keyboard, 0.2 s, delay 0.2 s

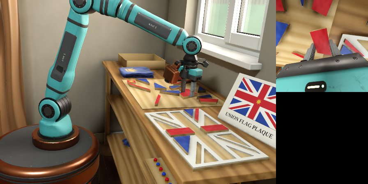R 253 384 1254, 0 100 0, 62 0 -79, 46. Camera 1202, 2 30 95, 100 -5 0

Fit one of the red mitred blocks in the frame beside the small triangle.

> a12 s34 q13 x10
